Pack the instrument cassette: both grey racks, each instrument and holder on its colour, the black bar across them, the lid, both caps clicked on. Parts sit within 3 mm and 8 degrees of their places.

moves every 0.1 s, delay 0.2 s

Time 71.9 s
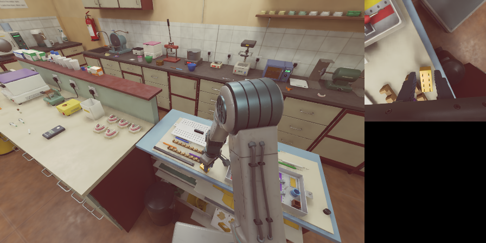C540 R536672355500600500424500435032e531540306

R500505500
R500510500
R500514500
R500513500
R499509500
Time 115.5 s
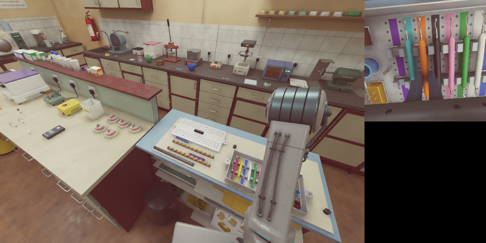C540 R615673341501600500412501547010e563548315

R500508500500501500500
R500510501
R500508501
R500504500
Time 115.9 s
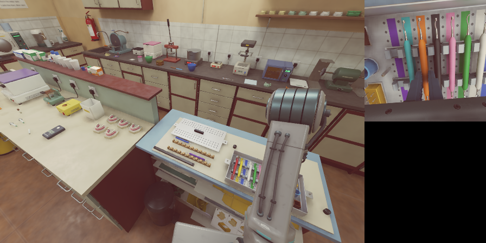C540 R615676341501600500412501548010e564549316

R500502500500500501510
R500501500500500500505
R500499500500500500500
R500493500
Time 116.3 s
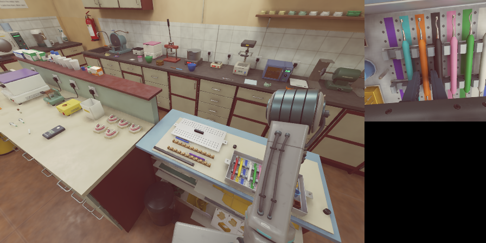C540 R615677341500600500412500548016e565550317

R500485500
R500476500
R499471500
R492475503
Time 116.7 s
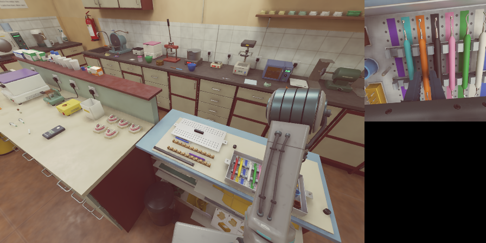C540 R615672341500600500412500548015e563547314

R482483507
R469491513e476493497
R458494517500500500540e471494498
R447495521500500500540e467494498
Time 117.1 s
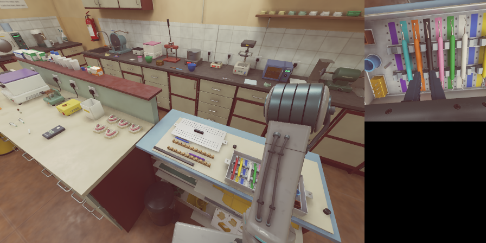C540 R608664344500600500412500548015e556543311

R440495525500500500540e465495496
R436496526500500500540e464497496
R436497526500500500537e465499497
R436498525
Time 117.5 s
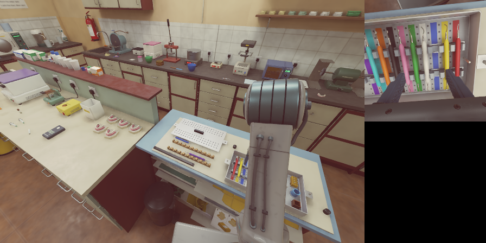C540 R586662354501600500412501548095e542541309

R436500526
R436502526
R436503526
R436504526
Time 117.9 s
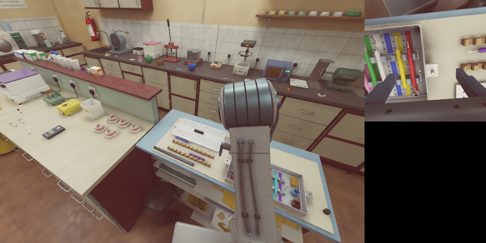C540 R560662364501600500412501548110e528542309

R437508525e467515507
R443515523e469519511
R451522520e473522514
R464520516e481519512
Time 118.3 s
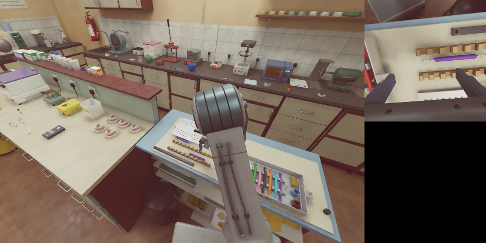C540 R535665375501600500412501548110e515548312

R475515511e487514509
R487507505e494506504
Re498502502
hold
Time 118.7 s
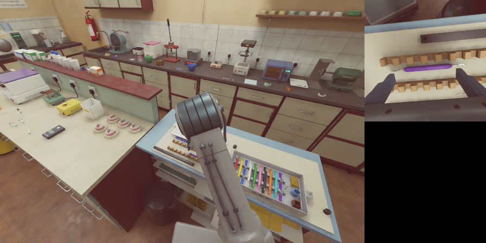C540 R524672379501600500412501548110e509554316

R501499500
hold
R500502500500499500500
R500507500
R500513500
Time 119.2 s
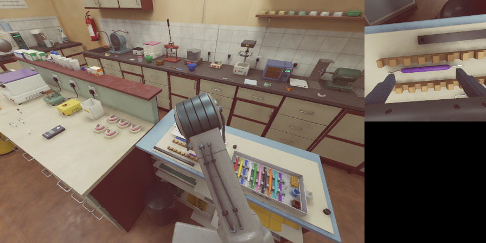C540 R524672380501600500412500548110e509554316

R500516500
R501515500
R500511500
R500507500
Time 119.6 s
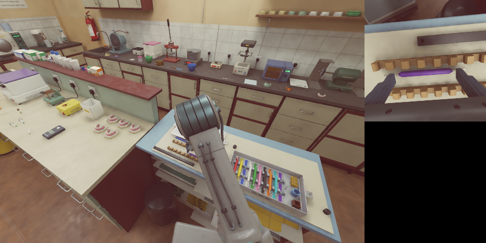C540 R524678380501600500412501547110e509557319

hold
R500503500
hold
R500503500500500500488
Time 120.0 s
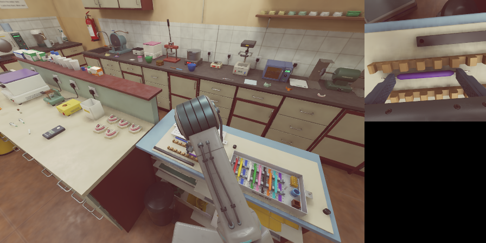C540 R523679380501600500412500547110e509557320

hold
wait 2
R500500499500500500492
R500493499
R500483500
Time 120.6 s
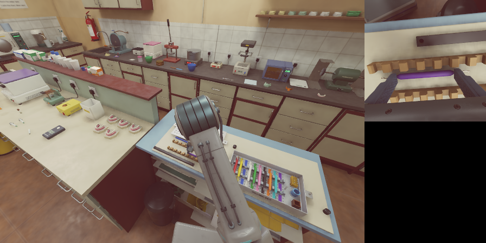C540 R523679380501600501412500547103e509557320

R501471500
R505466498499502500500
R512466494499505500500
R523473490500510500500
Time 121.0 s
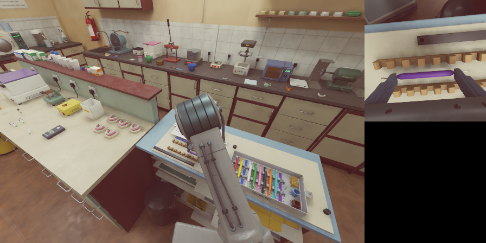C540 R524671379500600501412500547103e510552315

R535484484500516500500e511486488
R547493479500521500500e513489492
R556496475500524500500e517490494
R561495473500526500500
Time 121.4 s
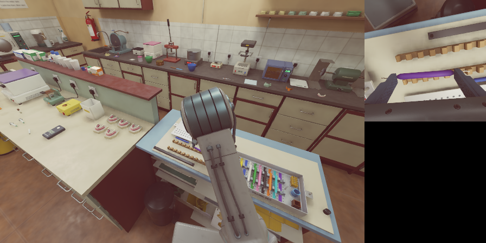C540 R534662375500600500421500561103e515546310

R562496471500527500500
R562497472499528500500
R562498472499528500500
R562499472500528500500
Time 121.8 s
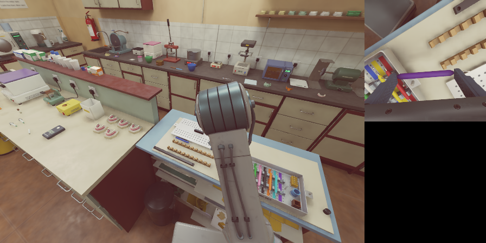C540 R558660363500600501448499586103e524542308

R562501471500527499500e521502508
R562501472500527499500e522505512
R562502472500527500500e525507514
R562503472500528500500e530509515
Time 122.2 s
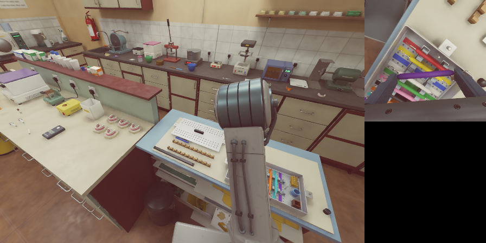C540 R583660352500600500485500599103e533543311

R562504472500528500500e532512516
R558506474500526499500
R552509477500523499500
R542514481500518500500
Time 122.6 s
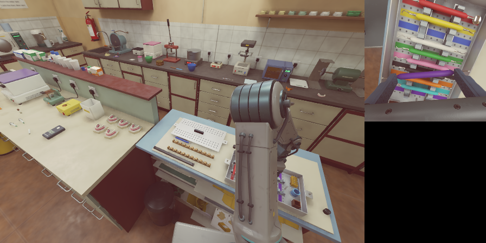C540 R608661340500600500524500597103e546547317

R531521486500513500500
R518522491500508500500
R508518496
R502510500
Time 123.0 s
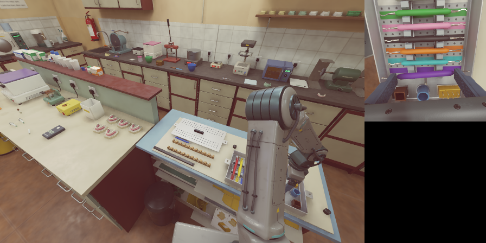C540 R623668333500600500546500589103e557554323

hold
hold
hold
hold
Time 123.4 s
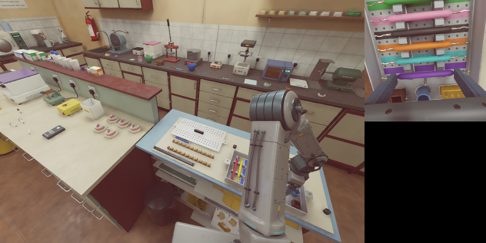C540 R625672332500600500547500588103e559555324

R500504499500501500500
R500508499
R500510499
R500508500
hold
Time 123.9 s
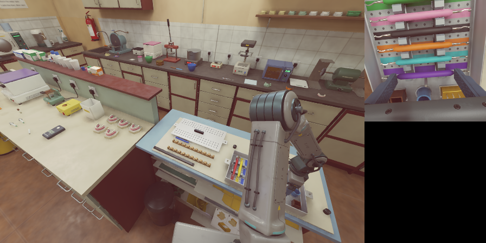C540 R625673332500600500548500588103e560556325

R500502500500500500510
hold
hold
hold
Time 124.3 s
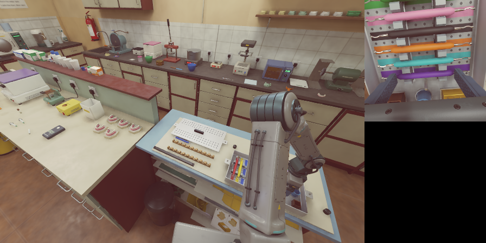C540 R625675332500600500548500588110e560557325

R500500500
R500494500
R500486500
R500476499
R498471500500499500500e486487491
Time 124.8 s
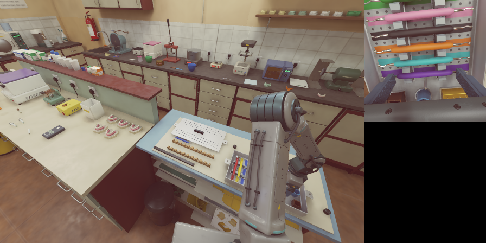C540 R625673332500600500548500588110e559555324

R492478505500497500500
R485490510500494500500
R474497517500491500500
R464497523500488500500
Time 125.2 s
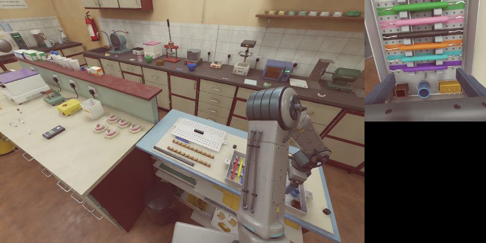C540 R622664334500600500544500590110e554551321

R453497529499484500500
R447497534500481500500
R445497536500480500500
R444496535500480500500e466497494
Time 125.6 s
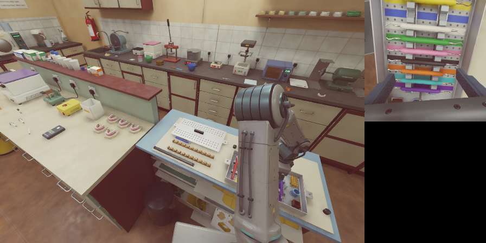C540 R605663345500600500524500597110e542548319

R444497535500480500500
R444498536500480500500
R445498535500481500500
R445499535500481500500
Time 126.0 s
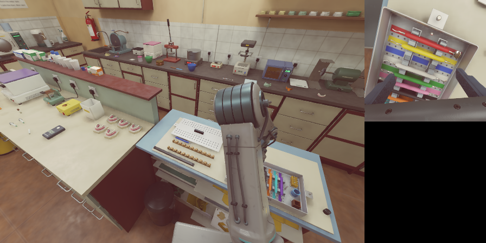C540 R582662360501600500497500600110e530547316

R445499535500480501500
R445500536500480501500e477510503
R445500535500480500500
R444502535500481500500
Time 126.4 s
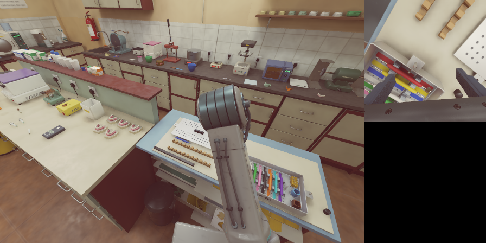C540 R560662374500600500469500595110e520550316

R444502535500481500500
R445502536500480501500
R445502536501480501500
R445503535501480501500e482523512
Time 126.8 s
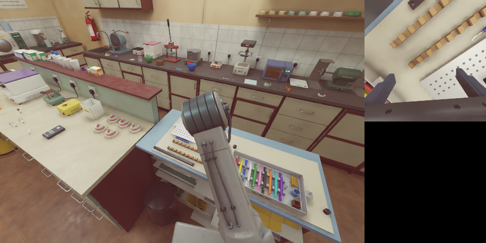C540 R538662389501600499445501583110e512556320

R445504535500480500500
R445506535500481500500
R450513532501483500500
R458521527501485501500
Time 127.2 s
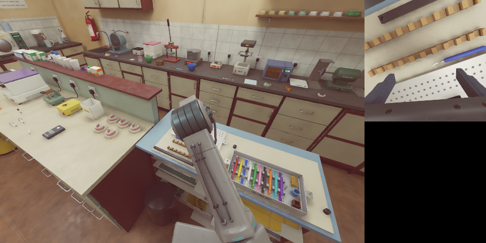C540 R516663403501600499424501565110e505566325

R469521520500488501500
R479515514500492500500
R490506508501496500500
R495502503
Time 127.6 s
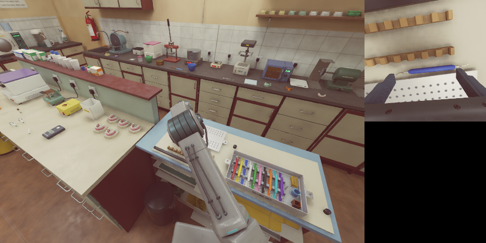C540 R502671412501600500414501551110e502578331

hold
hold
hold
R501504499
R501510499500501500500
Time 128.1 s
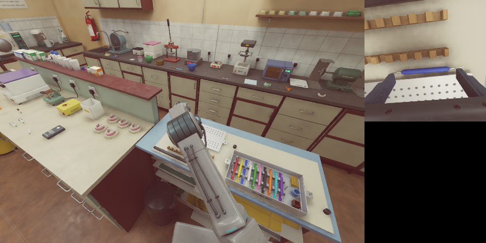C540 R501671413501600500413500550110e502579332

R501515499
R500516500
R500513500
R500509500
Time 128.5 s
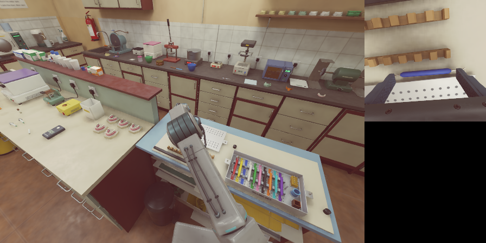C540 R501676413501600500414501550110e502581333

hold
R501503500
hold
R500503499500500500488
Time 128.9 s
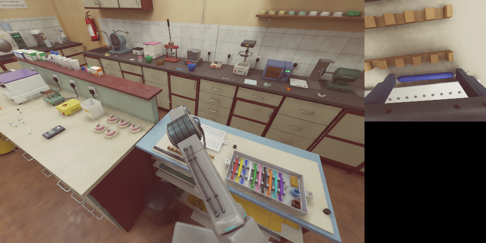C540 R501678413501600501414500550110e502582333

R500503499
hold
hold
R500502499499500500492
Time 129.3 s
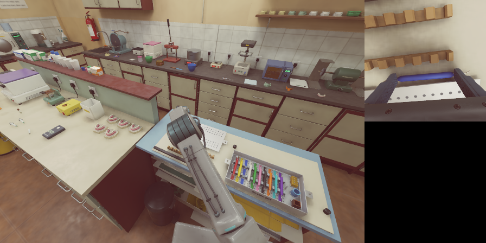C540 R501678413501600501414500550103e502582333

R500496499
R500488499
R500476500
R501468499
R508466495500504500500
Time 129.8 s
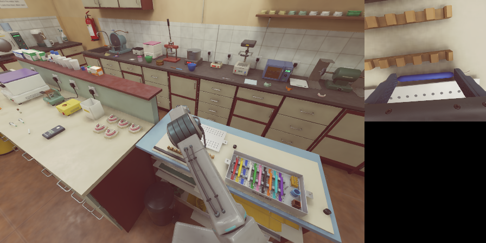C540 R501676413501600500414501550103e502580332

R517469489500509500500e502475486
R529478481500515500500e502473484
R539488473500520500500
R549494466500525500500
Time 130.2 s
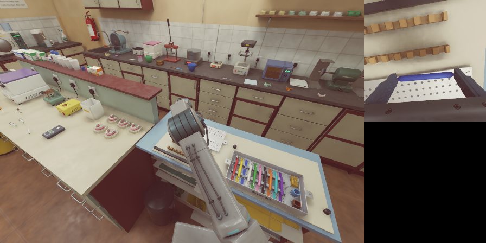C540 R505663410501600501418500557103e503570327

R556495462499528500500
R559495460499530500500
R560497459500531500500e512477485
R559498459500531500500
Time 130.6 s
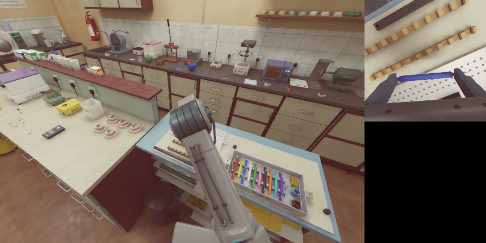C540 R525660396500600500443500582103e508558320

R559499459499531499500
R560501460499531499500
R560503460500530500500
R560508459500530500500
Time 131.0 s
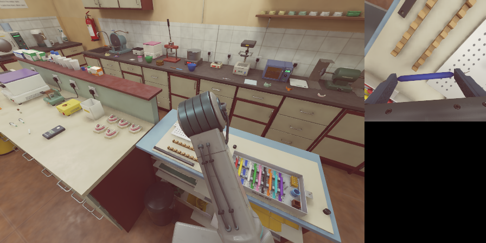C540 R549660379500600500483500599103e514551315

R559514461500530500500e520500508
R553521464499527500500
R545524469499524499500
R534520477500518499500
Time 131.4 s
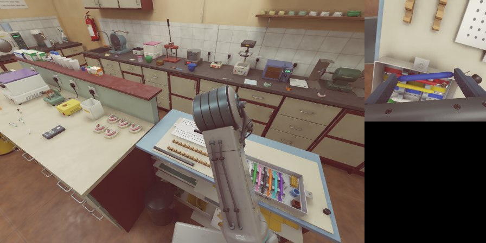C540 R572664363500600501525500597103e523550318

R524514484500512500500
R512507491500506500500
hold
R500500500
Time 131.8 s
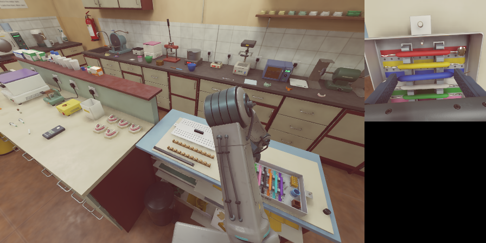C540 R585671354500600500547500588103e529553322

hold
hold
R500504500
R500508500500501500500
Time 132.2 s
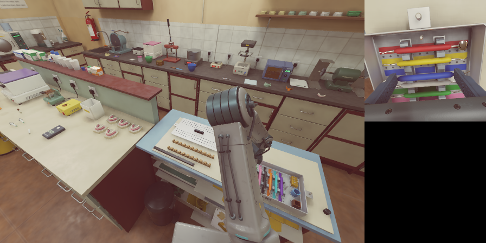C540 R585672354500600500547500588103e529553322

R500509500
R500507500
R500504500
R500502500500500500510
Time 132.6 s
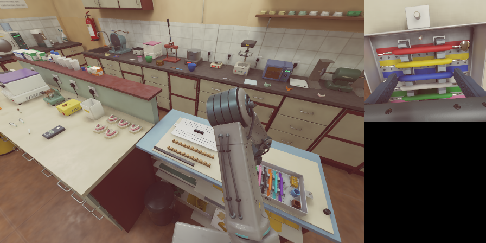C540 R585674354500600500548500588103e530554324

R500501500
R499500500
R499494500
R499488501
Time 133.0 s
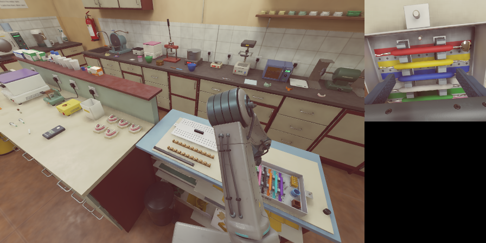C540 R585675354500600500548500588110e530555324

R494487503
R487491507
R482494509500499500500
R483496509
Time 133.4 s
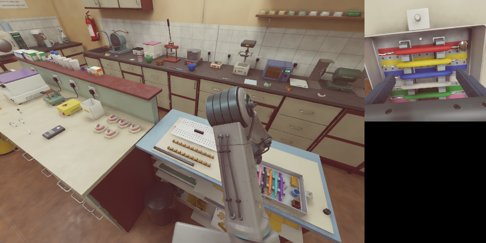C540 R584671355500600500548500588110e527553322

R490498506
hold
R499500500
hold
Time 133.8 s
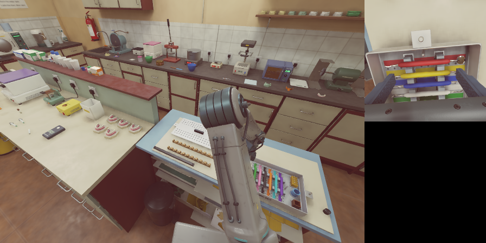C540 R578670358500600500547500588110e524552321

hold
hold
R501493500
R501487500500500499500e494497494
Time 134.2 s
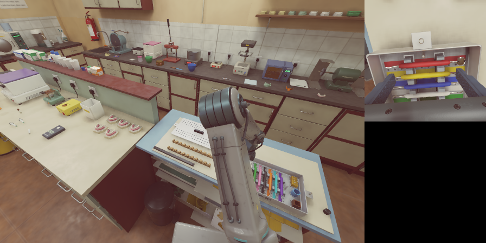C540 R578670358500600500547500588110e524552320

R500488500498500495500
R499494500494500489500
R499498500489500481500
R500499500487500476500
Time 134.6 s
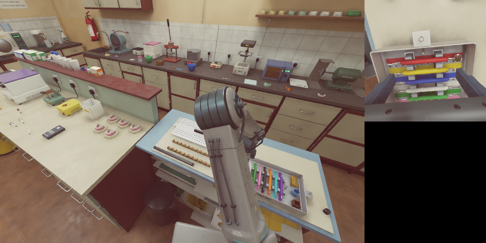C540 R578666358507600497548500588110e518553319

R500502500489500478500
R500505500492500483500
R501509500495500491500
R501512500
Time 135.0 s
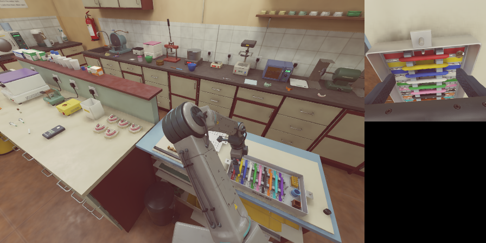C540 R578666358535592482548499588110e499567321

R504515498
R507517496
R506515496
R504511498
